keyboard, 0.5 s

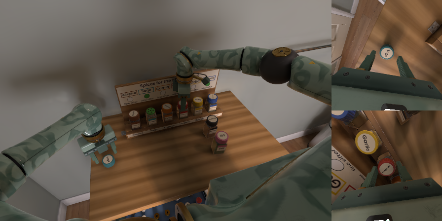R 66 500 566, 0 100 -1, -6 -1 -100, 53. L -239 555 342, 0 100 0, 81 0 59, 60. Base. Camera 609, -2 69 72, 100 2 0

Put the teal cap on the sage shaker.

R> d16 r39 s12 q12 z5 L> d1 f28 k1
